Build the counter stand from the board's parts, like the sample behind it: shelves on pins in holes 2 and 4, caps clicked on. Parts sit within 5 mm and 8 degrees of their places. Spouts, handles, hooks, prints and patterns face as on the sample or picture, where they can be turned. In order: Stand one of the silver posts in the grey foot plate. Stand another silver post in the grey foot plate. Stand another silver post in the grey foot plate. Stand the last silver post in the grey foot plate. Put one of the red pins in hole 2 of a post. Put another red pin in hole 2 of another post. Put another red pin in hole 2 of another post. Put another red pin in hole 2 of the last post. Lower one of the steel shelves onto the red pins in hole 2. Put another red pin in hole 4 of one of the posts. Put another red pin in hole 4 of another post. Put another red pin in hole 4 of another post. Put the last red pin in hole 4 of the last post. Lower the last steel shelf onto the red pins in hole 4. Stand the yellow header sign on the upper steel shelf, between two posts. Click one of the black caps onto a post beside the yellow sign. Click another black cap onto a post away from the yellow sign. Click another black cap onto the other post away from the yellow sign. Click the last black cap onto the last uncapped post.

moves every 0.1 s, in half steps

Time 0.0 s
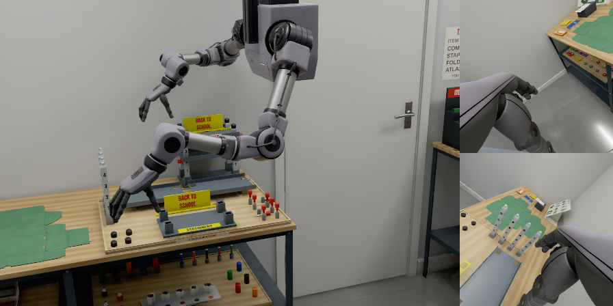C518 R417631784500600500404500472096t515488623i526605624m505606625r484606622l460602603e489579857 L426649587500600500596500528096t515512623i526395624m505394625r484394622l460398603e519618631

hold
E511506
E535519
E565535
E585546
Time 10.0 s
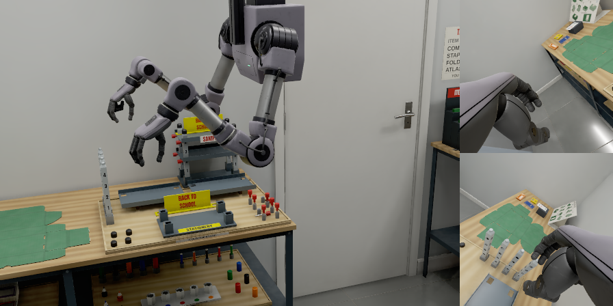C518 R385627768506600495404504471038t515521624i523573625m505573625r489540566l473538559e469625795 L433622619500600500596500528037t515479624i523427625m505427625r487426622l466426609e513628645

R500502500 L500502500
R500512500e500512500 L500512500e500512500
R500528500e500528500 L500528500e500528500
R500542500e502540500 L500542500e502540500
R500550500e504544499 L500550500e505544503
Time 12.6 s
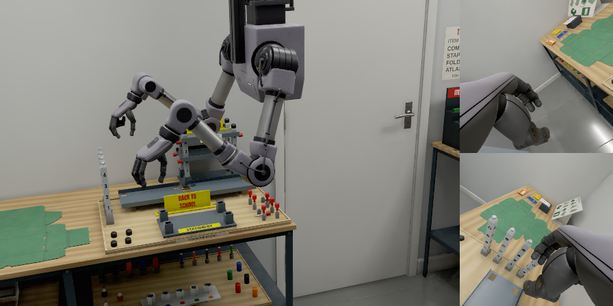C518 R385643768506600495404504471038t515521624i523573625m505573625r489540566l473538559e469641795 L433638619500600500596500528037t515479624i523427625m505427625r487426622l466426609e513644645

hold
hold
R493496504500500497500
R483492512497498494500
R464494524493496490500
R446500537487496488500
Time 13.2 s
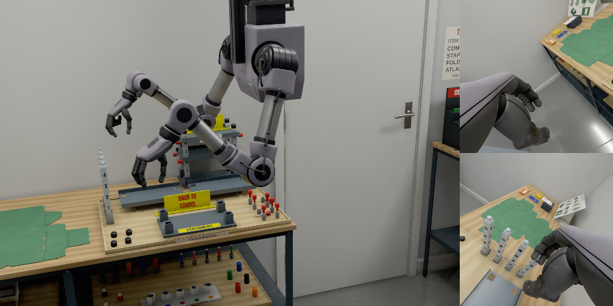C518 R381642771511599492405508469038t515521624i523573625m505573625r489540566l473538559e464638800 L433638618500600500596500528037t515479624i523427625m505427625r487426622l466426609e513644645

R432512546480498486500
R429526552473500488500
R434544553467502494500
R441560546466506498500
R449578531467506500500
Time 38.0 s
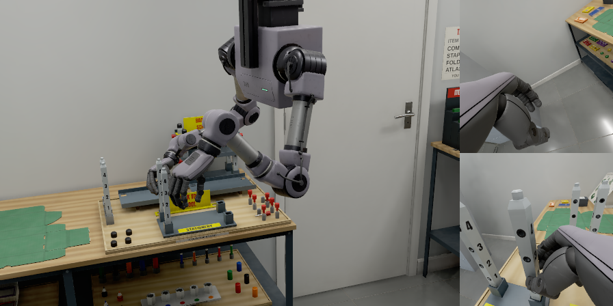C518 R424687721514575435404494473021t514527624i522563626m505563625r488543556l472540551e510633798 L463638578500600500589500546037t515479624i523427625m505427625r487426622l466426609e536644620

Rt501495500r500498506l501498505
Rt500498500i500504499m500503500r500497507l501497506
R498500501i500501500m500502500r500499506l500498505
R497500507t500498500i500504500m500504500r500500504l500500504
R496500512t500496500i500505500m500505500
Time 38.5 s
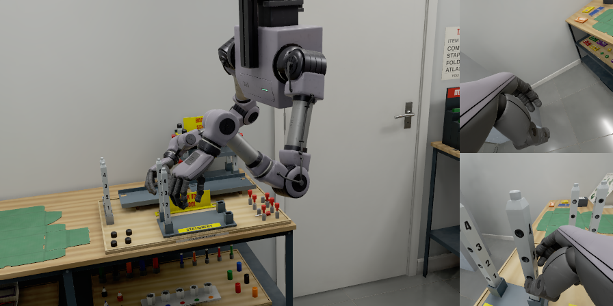C518 R423687722514575435404494473033t515523624i523571625m505570625r489540565l473538558e509632799 L463638578500600500589500546037t515479624i523427625m505427625r487426622l466426609e536644620

R495502523m500504500
R490502534r500500501l500500501
R479504547502500499500
R469508556503500498500
R453510558507498495500
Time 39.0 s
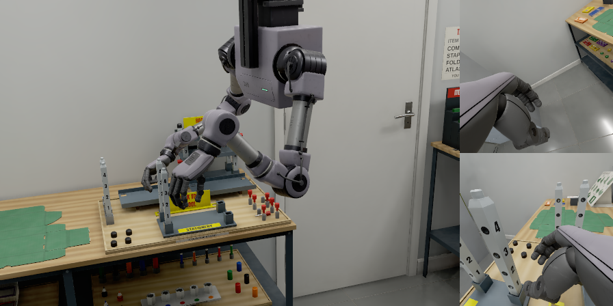C518 R418689734515575436404496472038t515520624i523573625m505573625r489540566l473538560e501624809 L463638578500600500589500546037t515479624i523427625m505427625r487426622l466426609e536644620

R437516560510496493500
R422520556511494495500
R415524550508492494500
R409524545505492497500
R407520542502494499500
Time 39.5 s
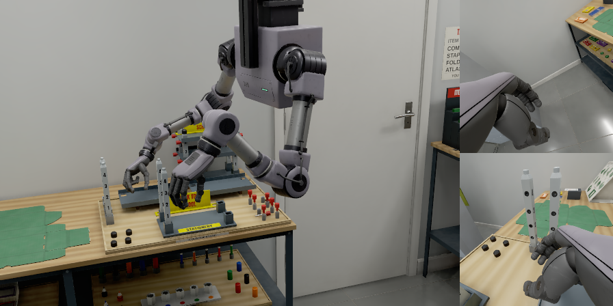C518 R395695748523578442406502466038t515520624i523573625m505573625r489540566l473538560e480622807 L463638578500600500589500546037t515479624i523427625m505427625r487426622l466426609e536644620

R407518534497498502500
R406514527495504503500
R408512516495508503500
R414510503498510504500
R427510491501508502500
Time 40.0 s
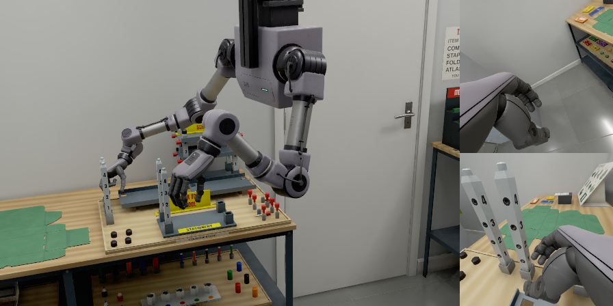C518 R370698752518576438404498471038t515520624i523573625m505573625r489540566l473538560e459627790 L463638578500600499589500546037t515479624i523427625m505427625r487426622l466426609e536644620

R444510481502506499500
R466506480
R484504484503500498500
R495504493
hold
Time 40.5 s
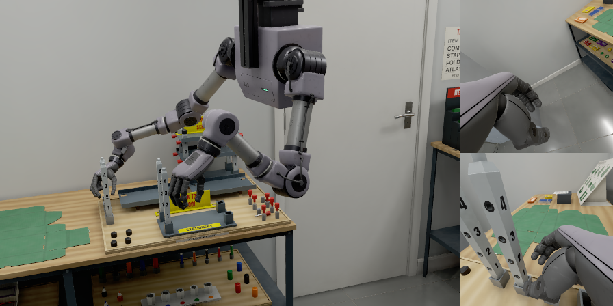C518 R364699748518577438404500472038t515520624i523573625m505573625r489540566l473538560e450627779 L463638578500600500589500546037t515479624i523427625m505427625r487426622l466426609e536644620

hold
hold
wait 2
R500500503
hold
R498500501
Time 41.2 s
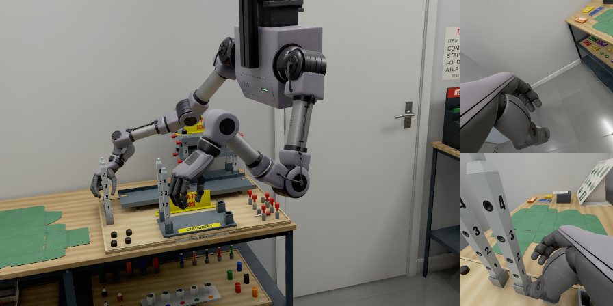C518 R364699749518577438404500472038t515520624i523573625m505573625r489540566l473538560e450627780 L463638578500600500589500546037t515479624i523427625m505427625r487426622l466426609e536644620

hold
hold
R501498494
R503498490
R506500484
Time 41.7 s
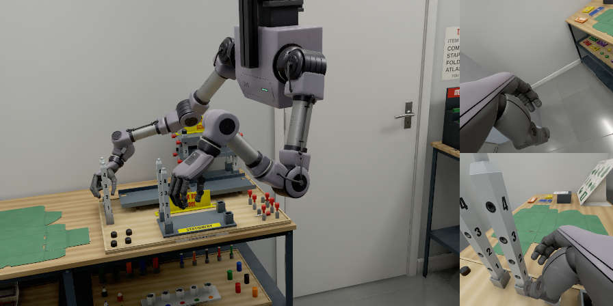C518 R364699747518577438404500472038t515520624i523573625m505573625r489540566l473538560e451627780 L463638578500600500589500546037t515479624i523427625m505427625r487426622l466426609e536644620

R507500475
R508498473
R507498475t500501501i500498500m500498500
R504500482t500504501i500495500m500495500
R504500488t500505500m500495500
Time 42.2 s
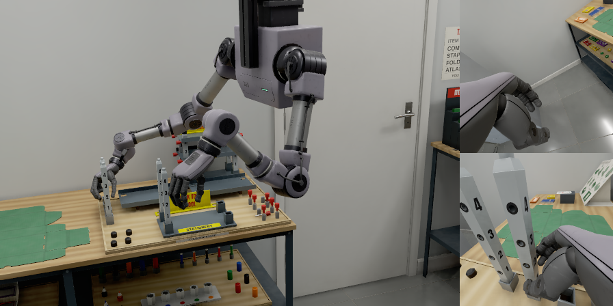C518 R366699741518577438404500472033t515522625i523570625m505570625r489540566l473538560e454630779 L463638578500600500589500546037t515479624i523427625m505427625r487426622l466426609e536644620

Rt500506500i500495500m500495500
Rt500506500i500495500m500495500
Ri500495500m500495500
Rt500505500i500495500m500495500
Rt500505500i500495500m500495500
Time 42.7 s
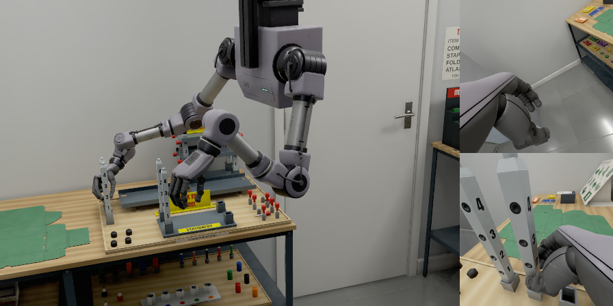C518 R366699741518577438404500472019t515530625i522563625m505563626r489540566l473538560e455630779 L463638578500600500589500546037t515479624i523427625m505427625r487426622l466426609e536644620

Rt500505500i500495500m500495500
Rt501507498i500497499m500497499
Rt502522492i499490496m500491495r500500498l500500498
Rt504535483i499484493m500484491r500500497
Rt505538481i498481492m500482490l500500497
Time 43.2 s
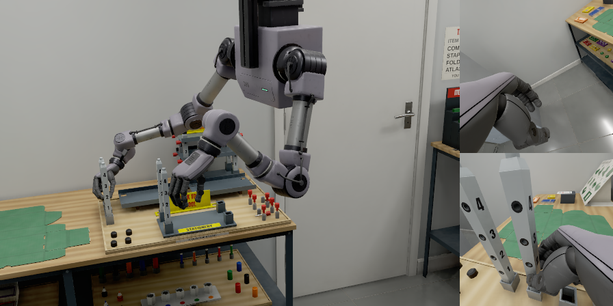C518 R366699741518577438404500472014t514532624i522561625m505561625r489540564l473538558e455630779 L463638578500600500589500546037t515479624i523427625m505427625r487426622l466426609e536644620

Ri498480492m500481490r500500497
Rr500500497l500500498
Rl500500498
Rr500500497l500500498
hold
Rr500501497l500501498
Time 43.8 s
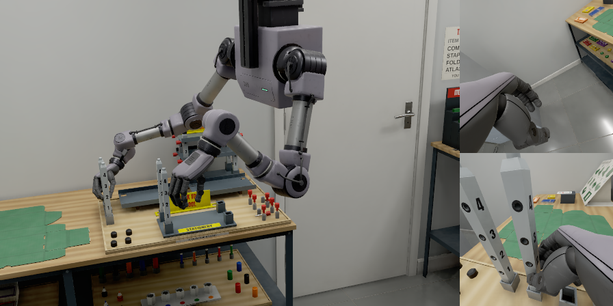C518 R366699741518577438404500472014t514533624i522562625m505561625r489540559l473538554e455630779 L463638578500600500589500546037t515479624i523427625m505427625r487426622l466426609e536644620

R500496500
R500492500
R500482500t506536482r500501498l500501498
R500468500
R500456500
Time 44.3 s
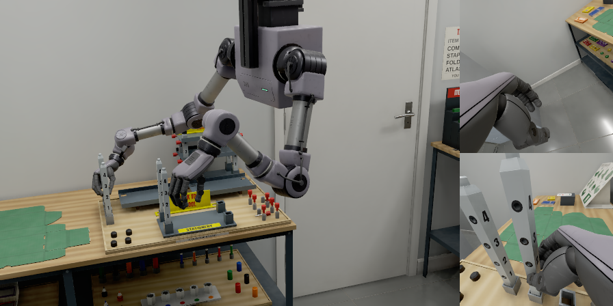C518 R366695741518577439404500472014t514533624i522562625m505561625r488542556l472539552e456630782 L463638578500600500589500546037t515479624i523427625m505427625r487426622l466426609e536644620

R501448502
R511446505500500497500
R526450506501498492500
R548458505501498487500
R568468503500498483500
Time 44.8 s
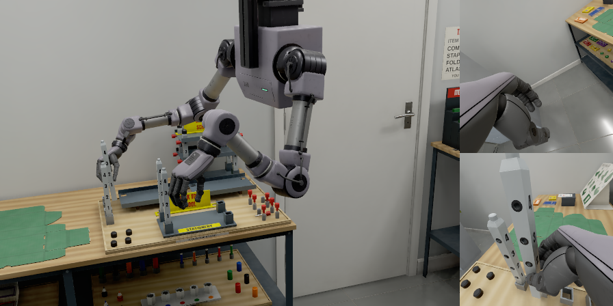C518 R374680742524576440404507471014t514533624i522562625m505561625r488542556l472540551e463626794 L463638578500600500589500546037t515479624i523427625m505427625r487426622l466426609e536644620

R588478499501496480500
R594486494500494483500
R598490489496492488500
R600496485494490492500
R602502484494488495500
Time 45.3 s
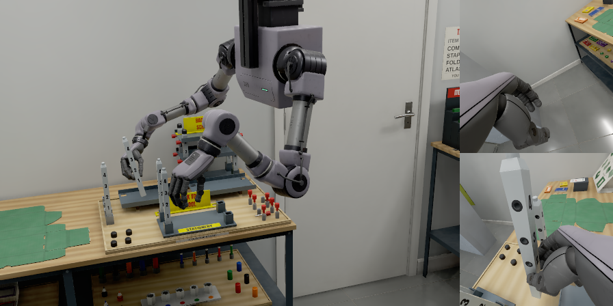C518 R401678739537572441408518465014t514533624i522562625m505561625r488542556l472540551e475615812 L463638578500600500589500546037t515479624i523427625m505427625r487426622l466426609e536644620

R600506485493488497500
R600510485494488499500
R599514484496488501500
R597516480497488502500
R597516475498488501500
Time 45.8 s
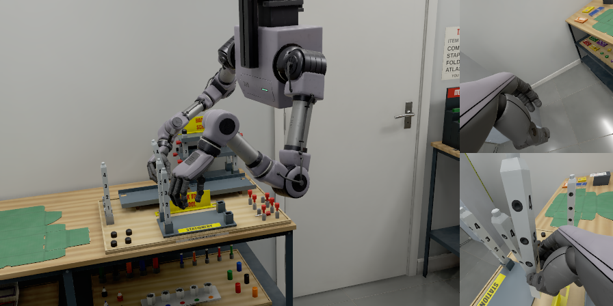C518 R426681735542570442412516455014t514533624i522562625m505561625r488542556l472540551e486608820 L463638578500600500589500546037t515479624i523427625m505427625r487426622l466426609e536644620

R593512468498490504500
R585506457496488505500
R571502452496488508500
R553500450494488509500
R537500459496490508500
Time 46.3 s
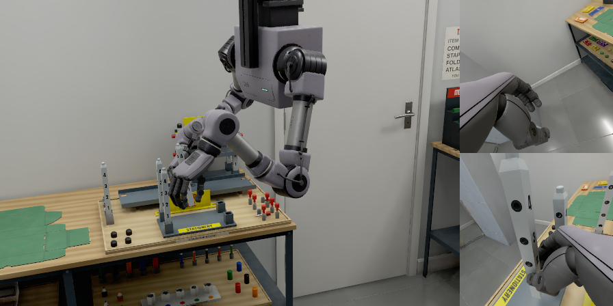C518 R449683723544571445417508445014t514533624i522562625m505561625r488542556l472540551e506618813 L464638578500600500589500546037t515479624i523427625m505427625r487426622l466426609e536644620

R516500474498494504500
R505500487
R501500494498498501500
hold
hold
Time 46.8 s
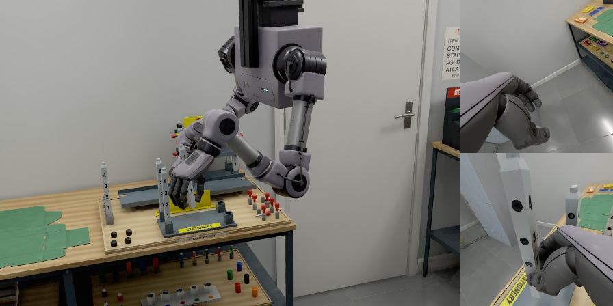C518 R450683720544571445418506443014t514533624i522562625m505561625r488542556l472540551e510623809 L463638578500600500589500546037t515479624i523427625m505427625r487426622l466426609e536644620

hold
B500502495
B501508481
B502516463
B503521449
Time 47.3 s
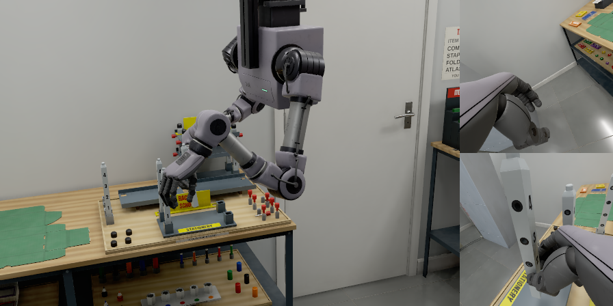C518 R454683722540571442414506449014t514533624i522562625m505561625r488542556l472540551e517623807 L456638579500600500592500539037t515479624i523427625m505427625r487426622l466426609e532644617

B504523446
B504521452
B502514467
hold
hold
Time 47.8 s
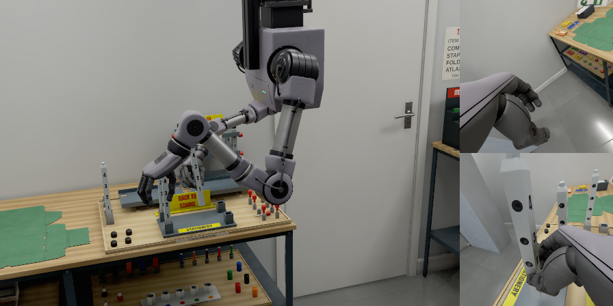C518 R459683725532571437408506460014t514533624i522562625m505561625r488542556l472540551e536623800 L443638583500600500596500528037t515479624i523427625m505427625r487426622l466426609e522644609

hold
hold
hold
hold
R510498495
R522498488501502501500
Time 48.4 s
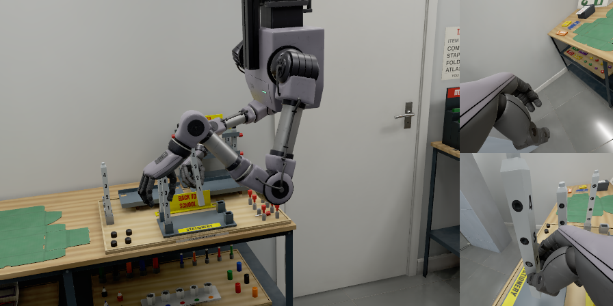C518 R459682724532571437409506460014t514533624i522562625m505561625r488542556l472540551e536623800 L444638583500600500596500528037t515479624i523427625m505427625r487426622l466426609e523644610

R540498478502506504500
R558496467502508507500
R578496461503510508500
R586498458504512507500
R578500464506510505500
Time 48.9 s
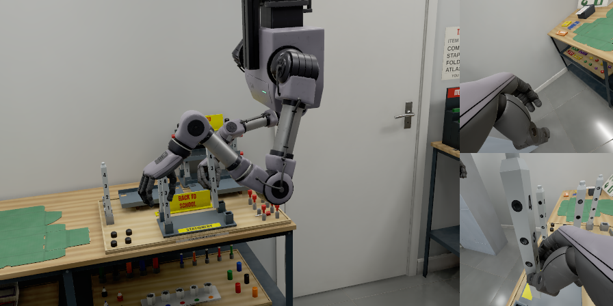C518 R476682715523574437405502468014t514533624i522562625m505561625r488542556l472540551e562623779 L444638583500600500596500528037t515479624i523427625m505427625r487426622l466426609e523644609

R563504474504508504500
R542506485503506503500
R525506491
R510502495
R501500499500500500500
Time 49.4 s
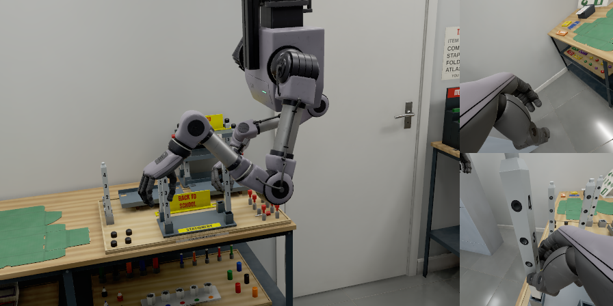C518 R487683711518576438404500472014t514533624i522562625m505561625r488542556l472540551e576618763 L444638583500600500596500528037t515479624i523427625m505427625r487426622l466426609e523644610

hold
hold
R500500500
R501502501499500501500
R501506501497500503500t506535483i498479491m500480490r500501500l500501500
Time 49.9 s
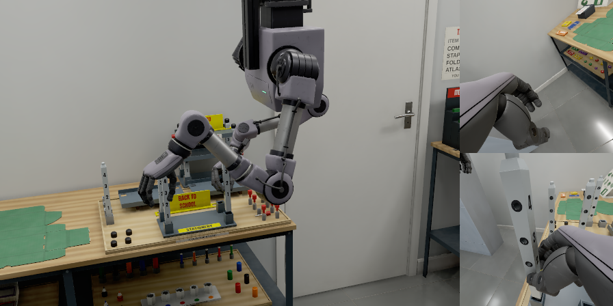C518 R487684711518576438404500472014t514533624i522562625m505561625r488542556l472540551e576618762 L444638583500600500596500528037t515479624i523427625m505427625r487426622l466426609e523644610

R501508501
R501508499499500501500
R501510499
R500512500499500501500
R500512500
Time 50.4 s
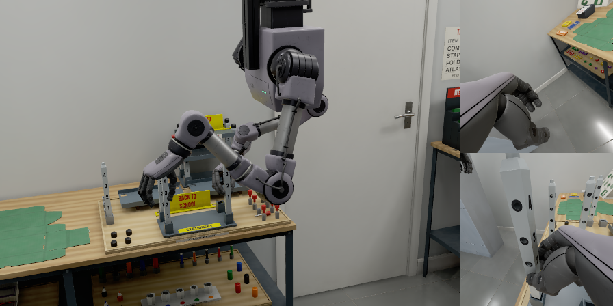C518 R487686711516576437404497472014t515533624i522562625m505561625r488543556l472540551e575618764 L444638583500600500596500528037t515479624i523427625m505427625r487426622l466426609e523644610

R500510500
R500506500
hold
hold
hold
R500502500500498500500
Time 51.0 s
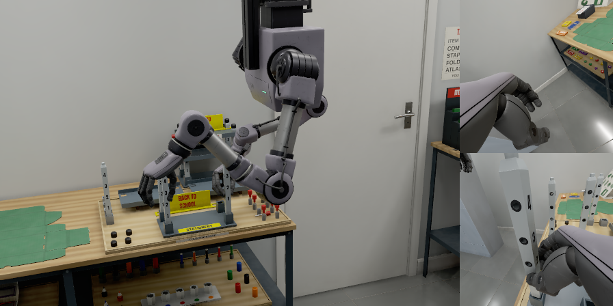C518 R487688711516576437404497472014t515533624i522561625m505561625r488543556l472540551e574619764 L444638583500600500596500528037t515479624i523427625m505427625r487426622l466426609e523644610

R500506500
R500512503
R501518501499498501500
R500522500
R500522500
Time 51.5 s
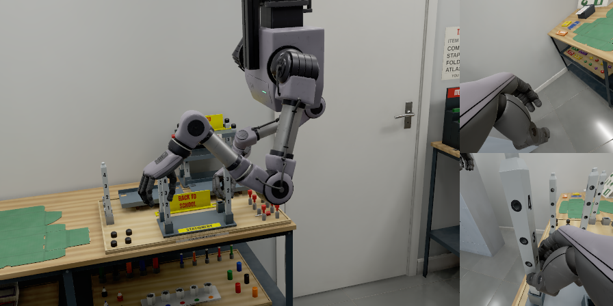C518 R487692711517575437405496471014t515533624i522561625m505561625r488543556l472540551e573620765 L444638583500600500596500528037t515479624i523427625m505427625r487426622l466426609e523644610

R500520500
R500516500
R500510500
R500508500t504528489i499484494m500485493
Rt501510497i500494498m500495498
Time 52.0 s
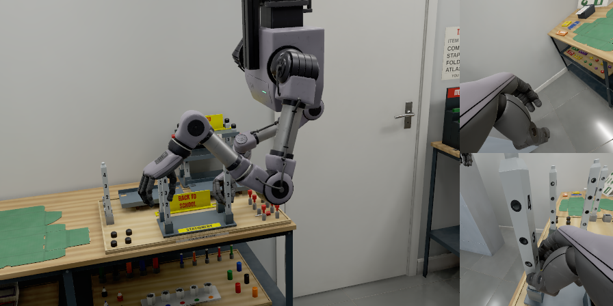C518 R487696711517576437405496470014t515533624i522562625m505561625r488543556l472540551e571622765 L444638583500600500596500528037t515479624i523427625m505427625r487426622l466426609e523644610

R500502500t500499500i500501500m500501500
hold
Ri500501500m500501500
Rt500500499
R500502500t500498500i500503500m500503500
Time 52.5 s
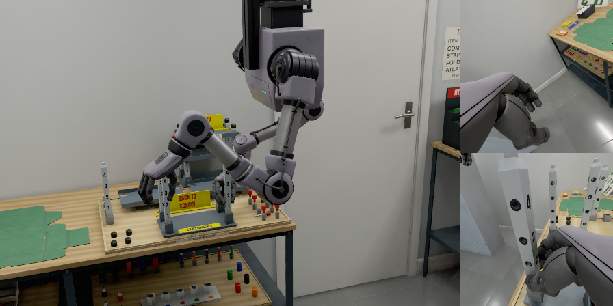C518 R487696711517576437405497470019t515530624i522564625m505563626r488543556l472540551e571622765 L444638583500600500596500528037t515479624i523427625m505427625r487426622l466426609e523644610

Rt500494500i501506500m500506500r500499503l500499502
R500500500r500497506l500499504
Rt500497500i500502500m500502500r500497507l500499504
Rt500499500m500501500r500499506l500499504
R497500506t500496500i500503500m500504500r500500504l500499504
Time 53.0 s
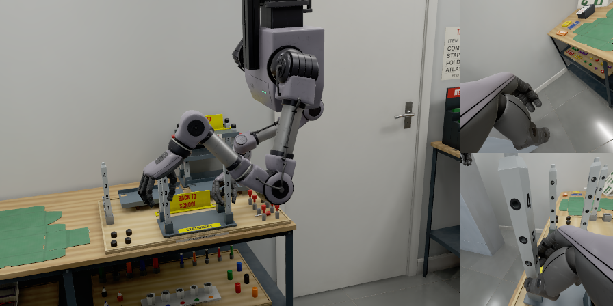C518 R487696711517576437405497470029t515525624i522569625m505569626r489540562l473539555e571622765 L444638583500600500596500528037t515479624i523427625m505427625r487426622l466426609e523644610

R495500514t500495500i500505500m500505500r500500503l500499503
R492500526t500496500l500499502
R487500534i500502500
R474496545500502500500
R459492547500506500500
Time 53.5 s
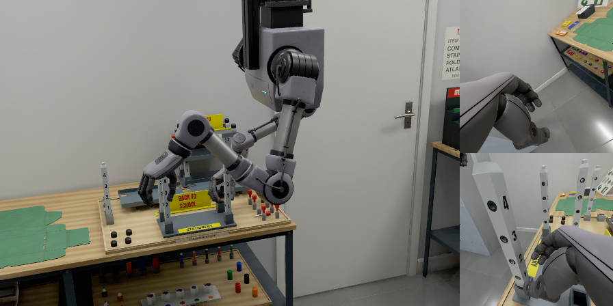C518 R484696719517575436404497471038t515520624i523573625m505573626r489540566l473538559e566620778 L444638583500600500596500528037t515479624i523427625m505427625r487426622l466426609e523644609

R440490543499510499500
R426492538499512499500
R413494534500512500500
R405496528499510501500
R400498527497508500500
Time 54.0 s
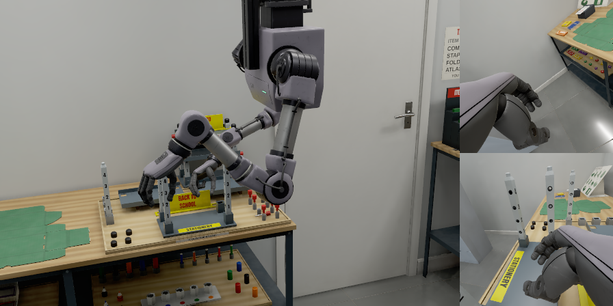C518 R462694729511574434402497480038t515520624i523573625m505573626r489540566l473538559e549623792 L444638583500600500596500528037t515479624i523427625m505427625r487426622l466426609e523644609

R400498527499504499500
R402496526499498499500
R399494523496494499500
R399490520496488499500
R396488517496486496500
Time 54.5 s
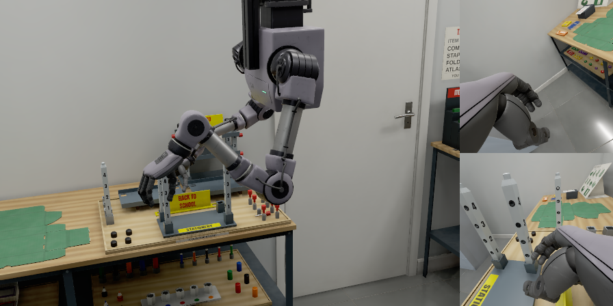C518 R435692735515572432403498477038t515520624i523573625m505573626r489540566l473538559e523628798 L444638583500600499596500528037t515479624i523427625m505427625r487426622l466426609e523644610

R394486516496486493500
R397488516497488492500
R399492517500492492500
R397496519501496490500
R396496517505502491500
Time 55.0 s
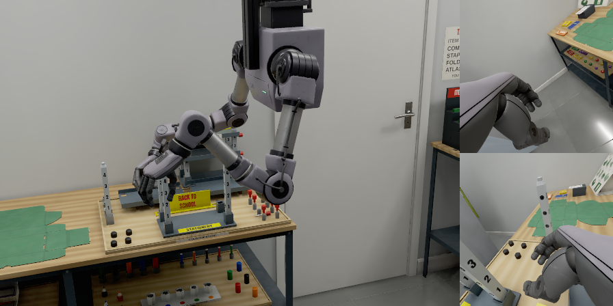C518 R406690740527568432406505468038t515520624i523573625m505573626r489540566l473538559e494633789 L444638583500600499596500528037t515479624i523427625m505427625r487426622l466426609e523644610

R400496513510504495500
R401498503510506501500
R402496490509506505500
R410498479509504508500
R420500471509502511500
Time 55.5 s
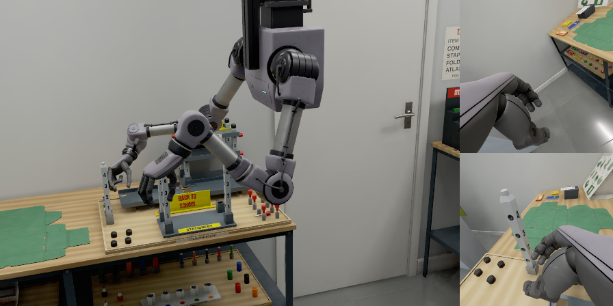C518 R380689740524572435404507472038t515520624i523573625m505573626r489540566l473538559e470632773 L444638583500600499596500528037t515479624i523427625m505427625r487426622l466426609e523644610

R437504468507500513500
R457508470505500510500
R474508478502500507500
R485506486502500504500
hold
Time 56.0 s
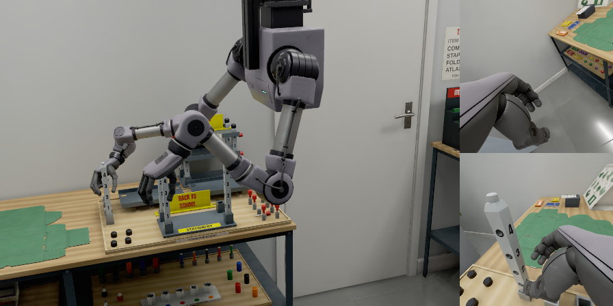C518 R369690733519576438404500471038t515520624i523573625m505573626r489540566l473538559e459628762 L444638583500600500596500528037t515479624i523427625m505427625r487426622l466426609e523644610

R499502499501500501500
hold
R500500500
hold
R501500496
R503500491
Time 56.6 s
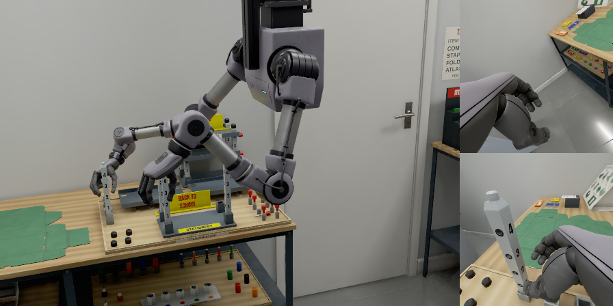C518 R368691733518577438404500471038t515520624i523573625m505573626r489540566l473538559e459628762 L444638583500600500596500528037t515479624i523427625m505427625r487426622l466426609e523644610

R505500483
R508500477500502500500
R509500473
R506500476t500502500i500497500m500497500
R504500484t500505500i499495500m500494500
